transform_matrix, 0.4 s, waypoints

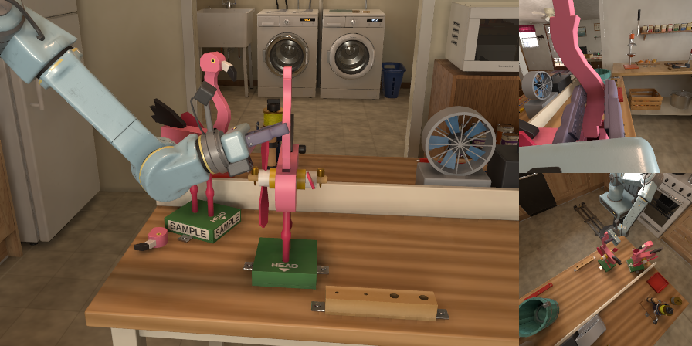R 537 441 285, 94 6 34, 1 -99 16, 23. Base. Camera 596 -320 518, -11 92 -37, 99 11 -1
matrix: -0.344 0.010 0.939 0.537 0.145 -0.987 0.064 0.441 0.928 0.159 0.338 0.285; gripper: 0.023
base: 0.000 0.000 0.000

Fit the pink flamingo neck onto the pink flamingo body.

matrix: -0.343 0.010 0.939 0.537 0.145 -0.987 0.063 0.441 0.928 0.158 0.338 0.275; gripper: 0.011
